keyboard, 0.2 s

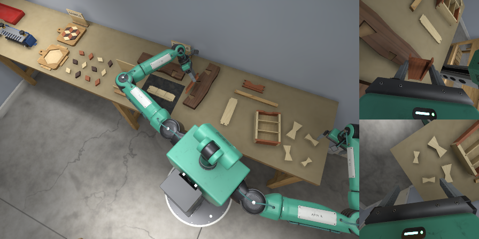R 704 1166 312, 0 100 0, -73 0 68, 110. L 9 1222 795, 45 77 -46, -6 -49 -87, 55. Base. Camera 2204, -7 92 38, 100 7 0

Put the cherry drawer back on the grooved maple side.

L> a52 r4 s7 i6 e6 l14 x10
